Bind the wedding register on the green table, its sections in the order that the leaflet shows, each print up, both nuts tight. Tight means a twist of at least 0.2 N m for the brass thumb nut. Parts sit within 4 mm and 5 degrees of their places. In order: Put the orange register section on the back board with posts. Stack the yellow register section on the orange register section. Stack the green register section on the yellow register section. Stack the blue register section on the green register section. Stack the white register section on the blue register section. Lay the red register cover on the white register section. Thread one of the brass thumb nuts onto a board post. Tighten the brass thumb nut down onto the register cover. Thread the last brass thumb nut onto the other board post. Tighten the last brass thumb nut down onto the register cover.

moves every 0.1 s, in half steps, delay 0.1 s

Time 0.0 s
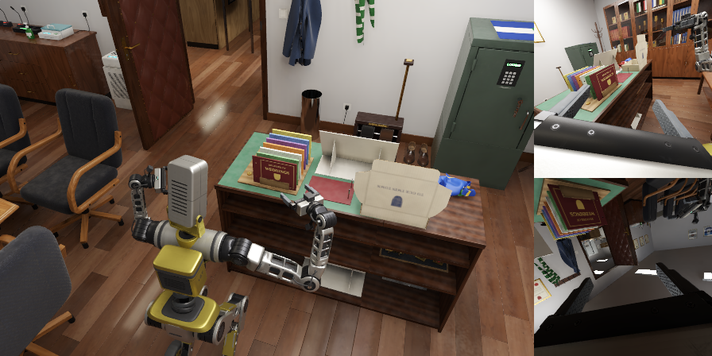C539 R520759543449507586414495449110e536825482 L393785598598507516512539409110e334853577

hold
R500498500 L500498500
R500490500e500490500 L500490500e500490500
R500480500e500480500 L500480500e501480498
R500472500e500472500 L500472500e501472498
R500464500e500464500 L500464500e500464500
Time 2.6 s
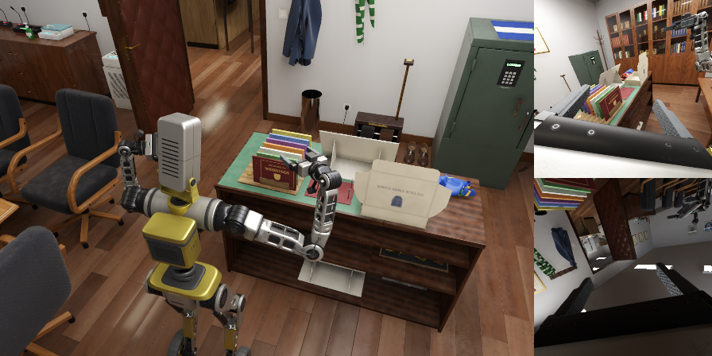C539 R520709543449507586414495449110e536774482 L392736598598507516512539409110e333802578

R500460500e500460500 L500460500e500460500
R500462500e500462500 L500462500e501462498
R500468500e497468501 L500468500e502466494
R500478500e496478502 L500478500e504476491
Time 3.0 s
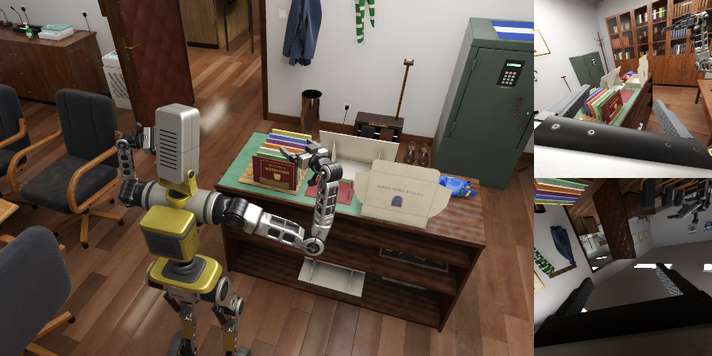C539 R520701543449507586414495449110e536766482 L392727598598507516512539409110e334794577

R500488500 L500488500e502486494
hold
L500498500
hold
hold
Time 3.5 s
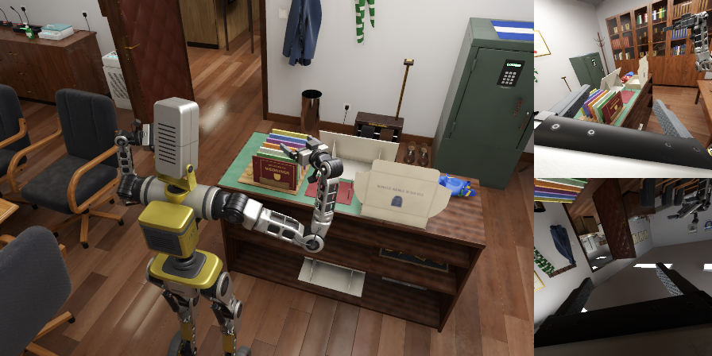C539 R520699543449507586414495449110e535764482 L392725598598507516512539409110e334792576

hold
B500500499
B501500496
B502500490
B504500484
B505500479
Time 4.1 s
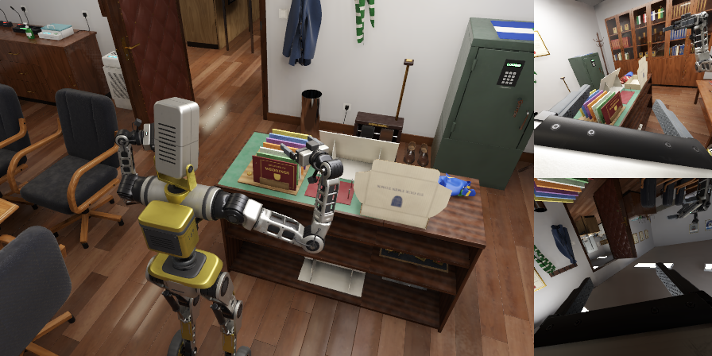C539 R521698542451507587413495451110e535764480 L395725599599507514510539409110e336792580

B506500474
R501500498 B507500468
B508500462
L503500499 B509499457
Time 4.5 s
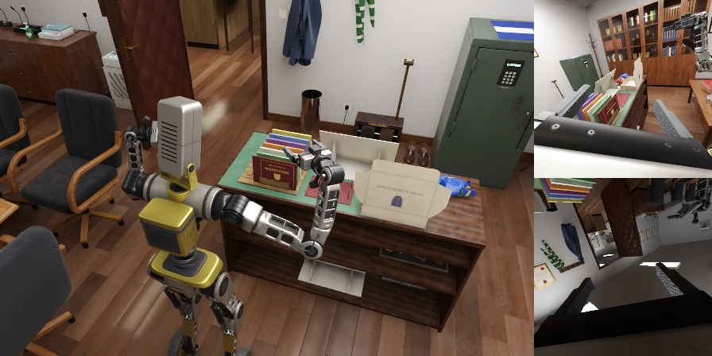C539 R526698533460507591408495460110e533764471 L406725603600507504501539408110e345792589

B511499453
B512499448
B512500443
B513500439
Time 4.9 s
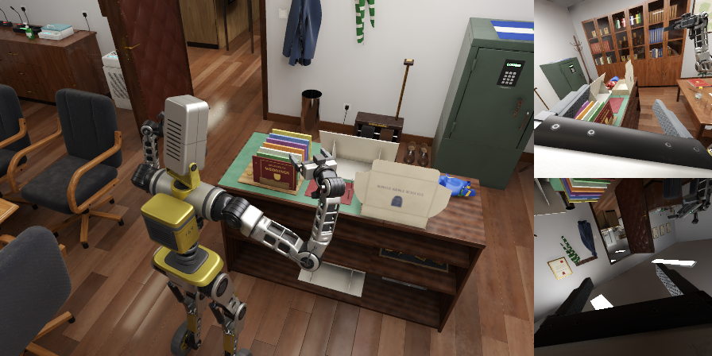C539 R531699521473507596404495473110e529764456 L422725607599507490488539409110e362792603

R499498497 B514499436
B515499433
B516499429
L500498500 B516499426
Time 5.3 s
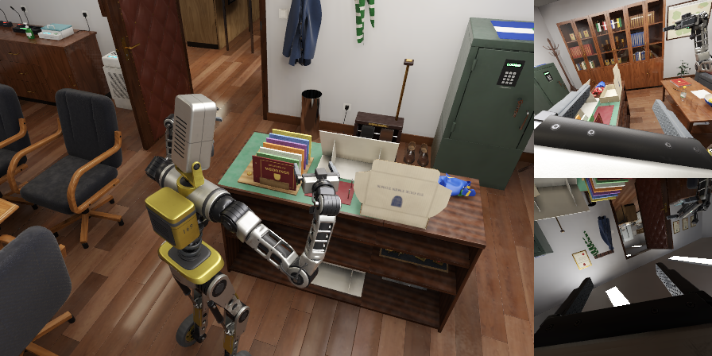C539 R535698499496507600400495496110e519764438 L448725608594507467467539414110e387792617

B517499423
B517499421
B518498420
B518498419
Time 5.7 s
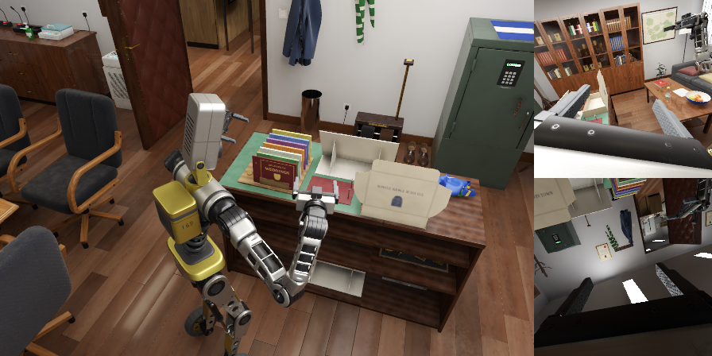C539 R533698476520507598402495521110e504764421 L476725602584507446447539424110e418792626

B518499417
B518499416
B519499417
B519498417
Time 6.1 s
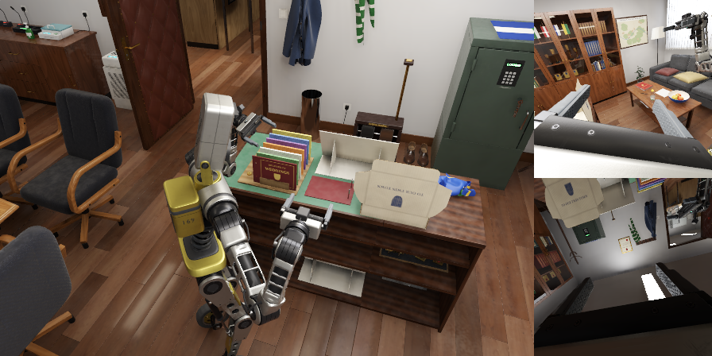C539 R525698452545507589411495545110e483764407 L503725590567507426430539440110e453792628

B518498417
B518499418
R498500499 L498500499 B517499420
B517499421
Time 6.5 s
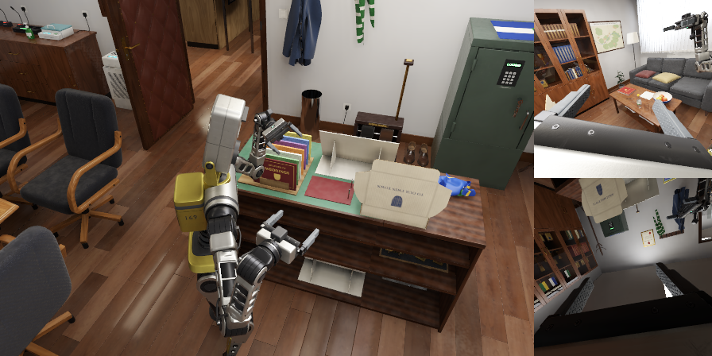C539 R513698432566507575425495566110e460764399 L525725570546507411417539460110e487792620

B517499423
B517499426
B516499429
B515499432
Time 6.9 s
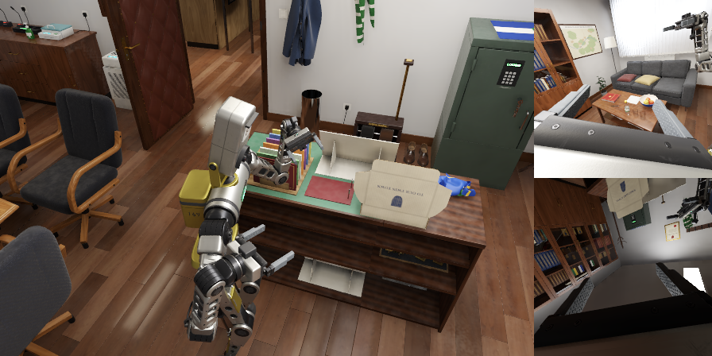C539 R499698418580507560440495580110e438764397 L540725551527507404411539478110e515792606

B514499436
B513499439
R502500501 B512499443
B512499448
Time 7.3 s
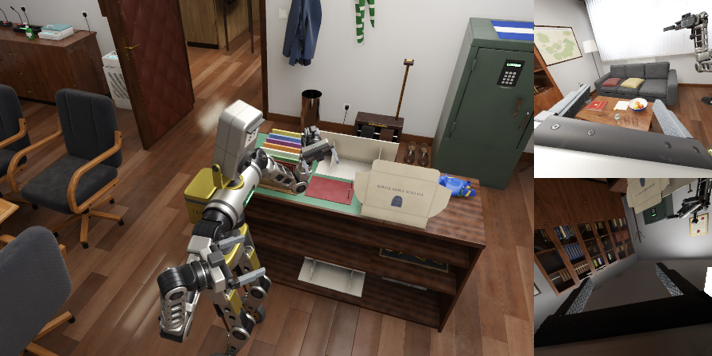C539 R483698408590507543457495590110e419764399 L549725531507507401408539496110e535792589

B511500453
L501500503 B509500457
B508500462
B507500468
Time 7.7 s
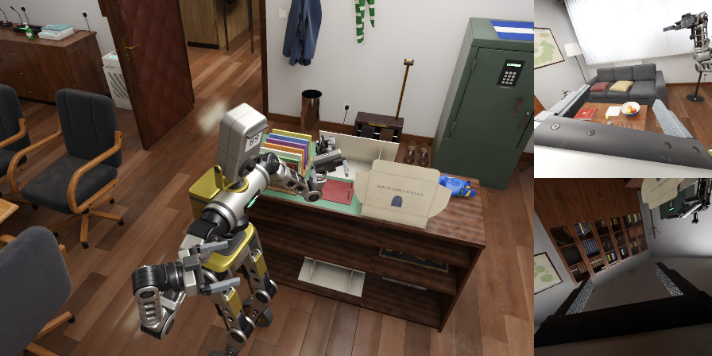C539 R471698403595507530470495595110e407764403 L553725515493507400408539509110e547792576

B506500473
R502500501 B505500478
B504500484
R503500499 B502500490
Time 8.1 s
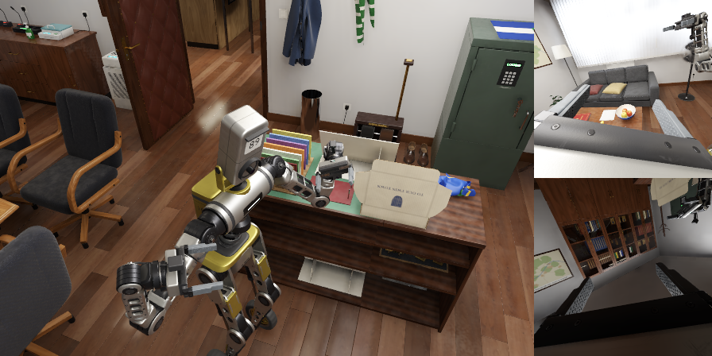C539 R463698401597507522478495597110e401764405 L555725505485507401409539517110e553792568

hold
B502500502
B507500510
B514500519
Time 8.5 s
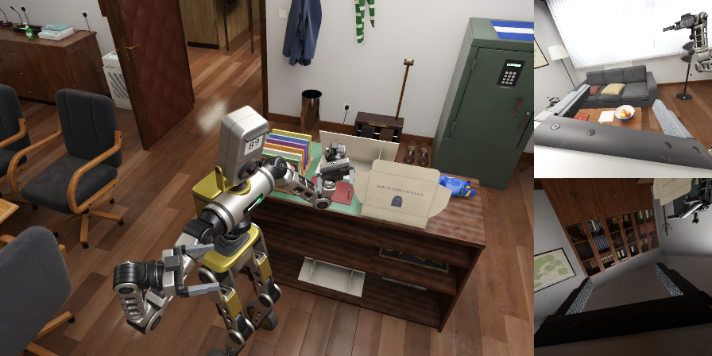C539 R464698401597507522478495598110e403764404 L555725505485507401410539517110e554792568

B520500528
L504502501 B526501536
R502500501 L502500501 B531501543
L502500501 B535501550
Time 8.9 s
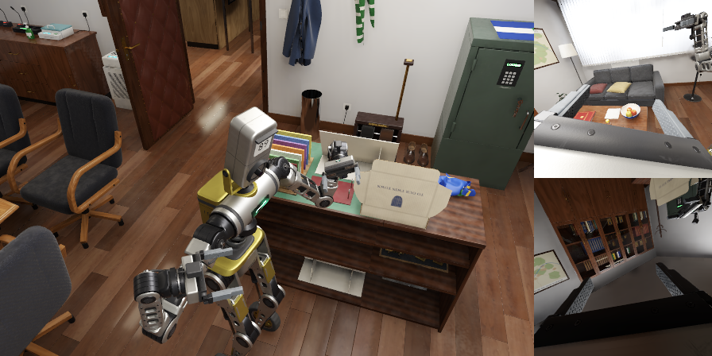C539 R487698396594507533468495594110e424764393 L566725510496507400408539506110e557792572

R503500499 B540502556
R503500499 B544503562
L503502502 B548503568
B550503572
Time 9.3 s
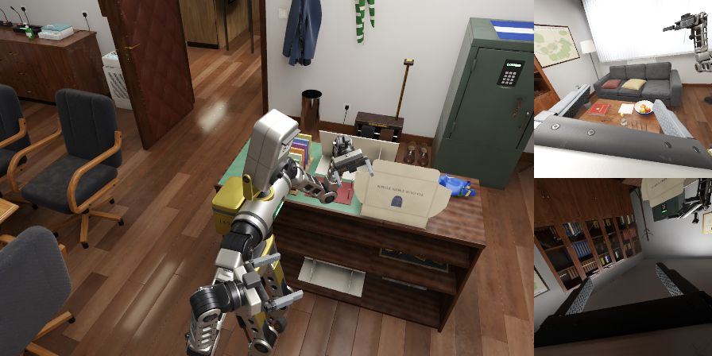C539 R521698394588507548453495588110e466764379 L580725519512507401408539491110e562792580

B553504575
B555504578
B556504580
B556504580
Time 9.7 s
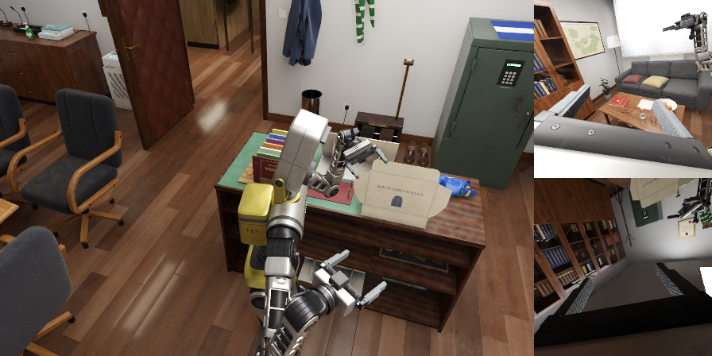C539 R577698402572507569431495572110e520764374 L600725540538507408414539467110e566792592

B556504580
B555504579
B554504577
B552504574
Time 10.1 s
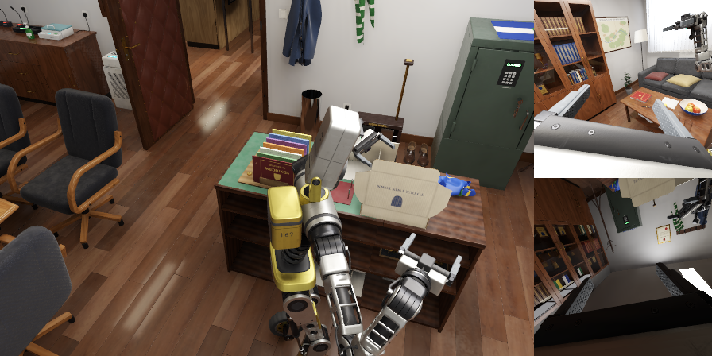C539 R618698420555507583417495555110e576764382 L611725559557507418423539449110e566792604

B550504570
B546503565
B542502560
B538502555
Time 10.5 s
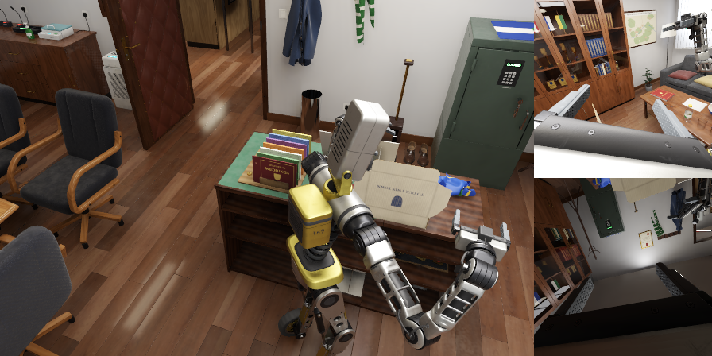C539 R658698449534507594406495535110e619764399 L619725583575507434437539433110e565792615

B534501548
B528501540
B523501532
L498498496 B517500525
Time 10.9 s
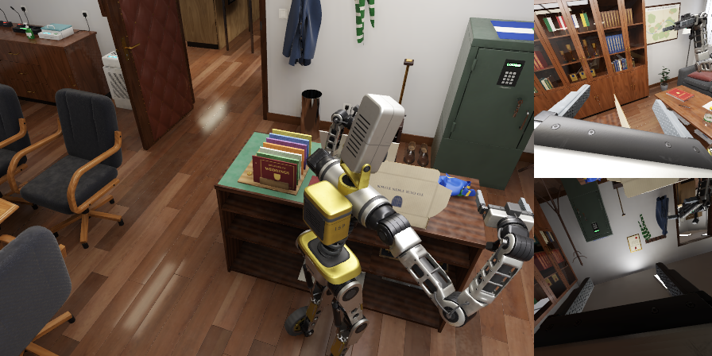C539 R675699467523507597403495523110e645764414 L620725595582507443445539426110e563792621

R497500498 B511500516
B505500508
L499500497
L500500500
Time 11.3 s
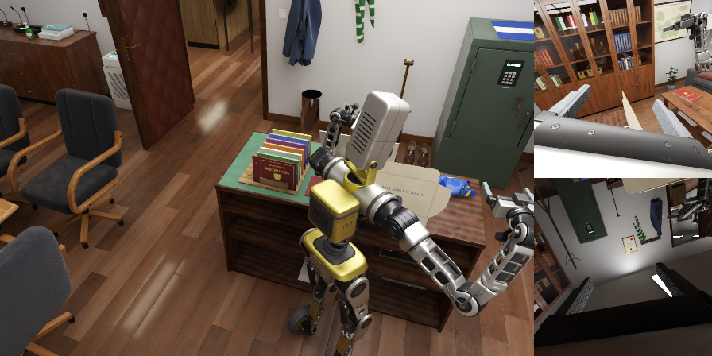C539 R680699474519507598402495519110e651764418 L620725599584507447449539424110e562792622

hold
hold
R500500500
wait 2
L497488508495500497500
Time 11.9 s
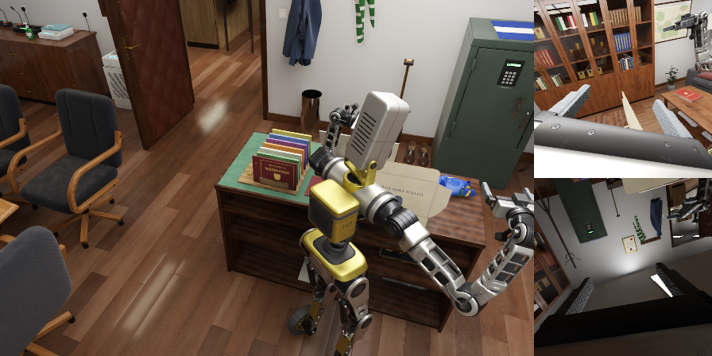C539 R680698473519507598402495519110e651764418 L620725599584507447449539424110e562792622

L490474518487498494500
L484454530476498488500
L478436543465496483500
L472422551458494480500
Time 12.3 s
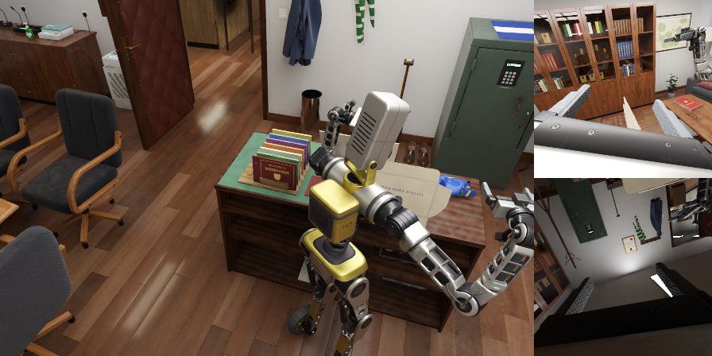C539 R680698473519507598402495519110e651764418 L618717604585494448452532418110e564791622

L470414557454494478500
L469414559453494477500e525490503
L466416559453494477500e525488503
L465420561454494475500e521488505
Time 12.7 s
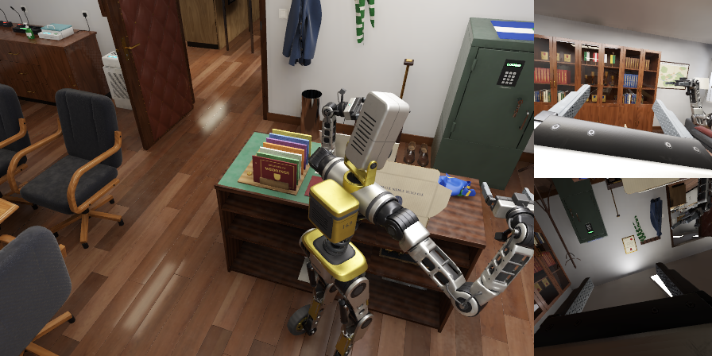C539 R680698473519507598402495519110e651764418 L611699617584464459459508409110e568788624

L464422563452494474500e520486506
L460422565452496474500
L457426570454498471500
L453430575456498469500
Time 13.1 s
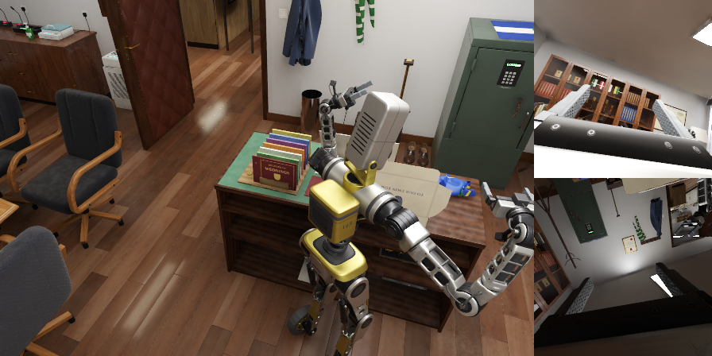C539 R680698473519507598402495519110e651764418 L603681631575437480461482410110e572784626

L451434581457500470500
L448440586458500469500e525470510
L446446592458500466500e531468507
L446452596459502464500e531466507
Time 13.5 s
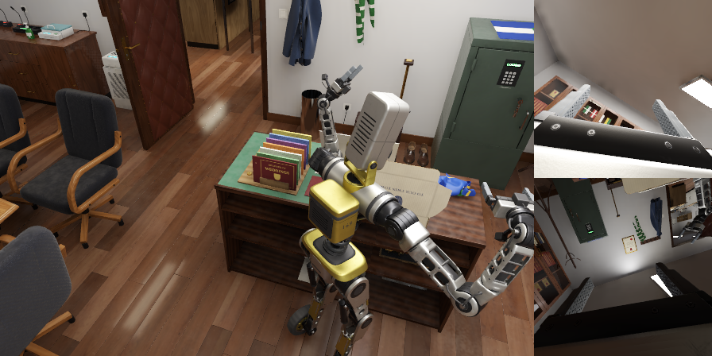C539 R680698473519507598402495519110e651764418 L590665653555417507453462421110e577778628

L446458599462504464500e531462507
L444466602463504462500e535458505
L446474603464504461500
L448482600466504457500
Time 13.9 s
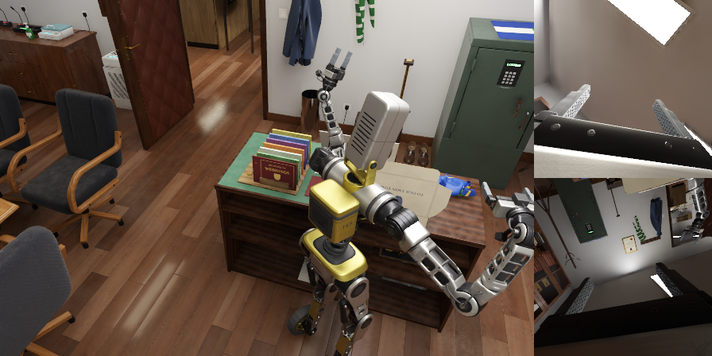C539 R679698473519507598402495519110e651764418 L579658672534410528440457433110e584769630

L449488598469502457500
L452498593469502457500
L455506586470502455500
L463512579474502453500
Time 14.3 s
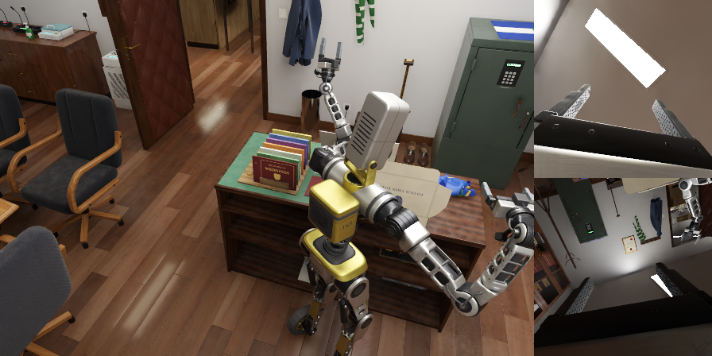C539 R680698473519507598402495519110e651764418 L567656696501414551423467445110e594757628

L469520573474502453500
L476528566474502453500
L483532559474502453500
L491536552473504455500
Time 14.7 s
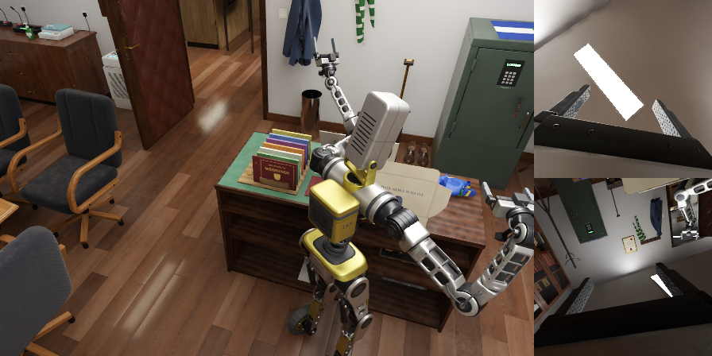C539 R680698473519507598402495519110e651764418 L561661709477427564414484451110e602744624

L496540544473504455500
L501546534474502453500
L502550528474504453500
L506554523474504453500
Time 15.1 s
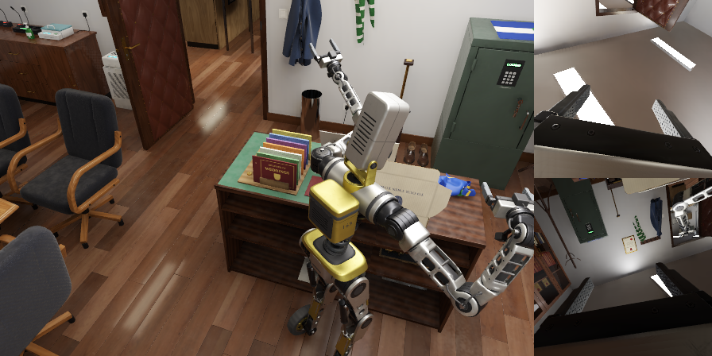C539 R680698473519507598402495519110e651764418 L560672719455457578411509455110e607731617

L509556516476504454500
L511562512476504454500
L513566509474504453500e503452478
L515568506474504453500e499452480
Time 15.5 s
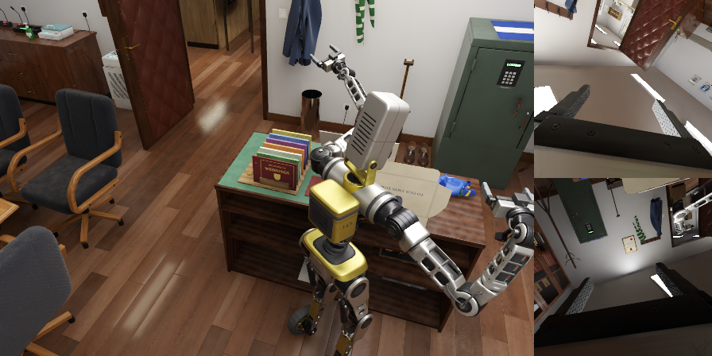C539 R680698473519507598402495519110e651764418 L563686722448490585417531453110e609722612

L520568502474504453500e496460485
L523572502474504453500e495466487
L526572498476502454500e493468493
L528572498476502454500
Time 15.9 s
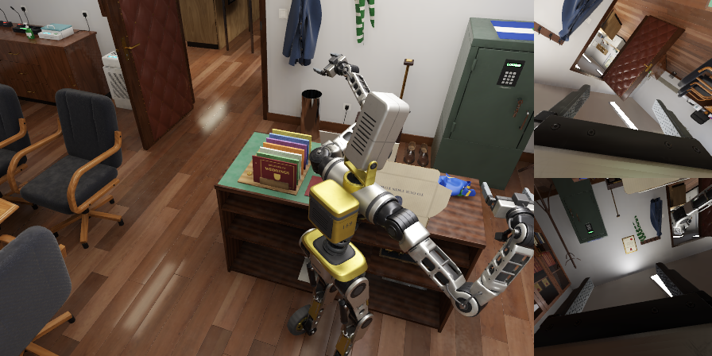C539 R680698473519507598402495519110e651764418 L567699722452521585429548448110e608714610

L532572496474502453500
L533570494474500453500
L535568495475500451500
L538568495475498451500e476474510
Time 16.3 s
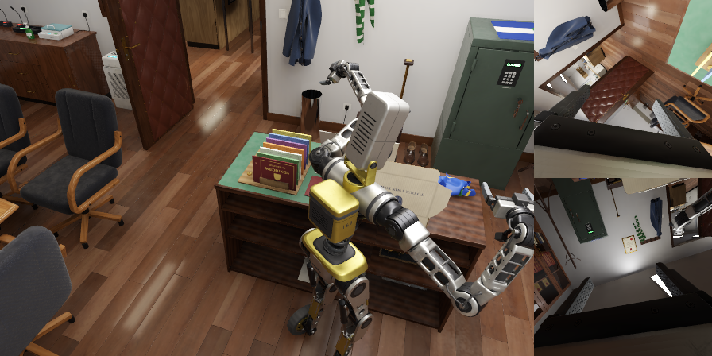C539 R680698473519507598402495519110e650764418 L575717721468555577451560437110e604709611

L539566493476498454500
L539564493476498454500
L539564493474496453500
L541562494474496453500
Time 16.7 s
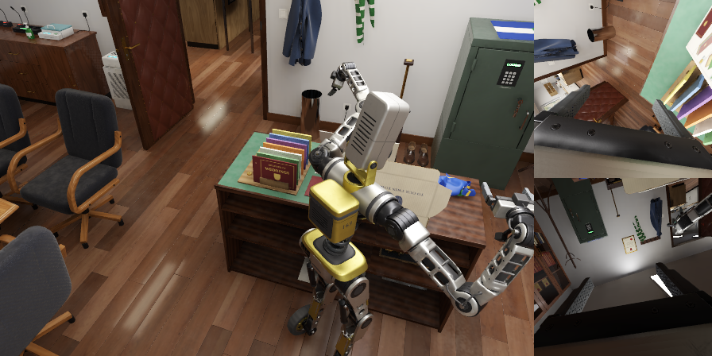C539 R680698473519507598402495519110e651764418 L584732719490577564475560424110e599706614

L541562494476496454500
L543560494476496454500e469494524
L543558494476496454500e466494525
L539552493478496458500
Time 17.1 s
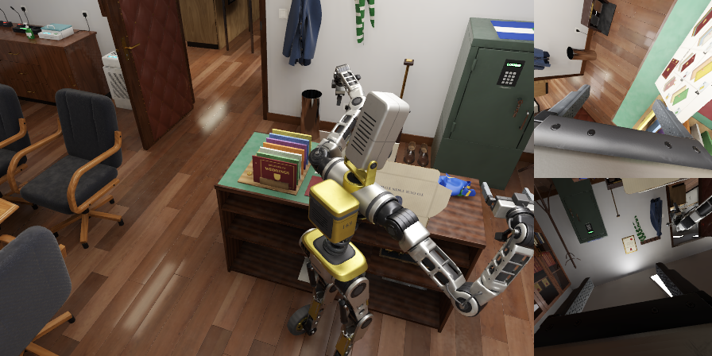C539 R680699473519507598402495519110e651764418 L593744718514586550495551414110e593705620

L533546494481496465500
L522532496485498475500
L514518497491500484500
hold
